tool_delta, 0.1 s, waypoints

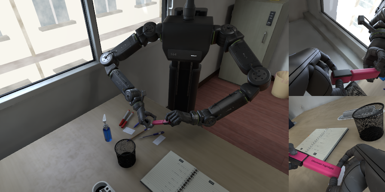R 30 694 705, 85 46 -25, -38 23 -89, 10, tips 15 23 90, 15 54 91, 5 38 52, -9 36 47, -18 35 43. L 85 646 662, -84 50 -19, 51 86 0, 4, tips 14 -27 91, 16 -50 92, 6 -38 53, -9 -36 47, -18 -35 43. Camera 774, -2 59 81, 100 4 0

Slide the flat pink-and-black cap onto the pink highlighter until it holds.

R503500500500534500490t501507497i501492496m500499501r501499501l501499500 L500500500502501499496t502481490i503519486m500500501r500500500l501501500
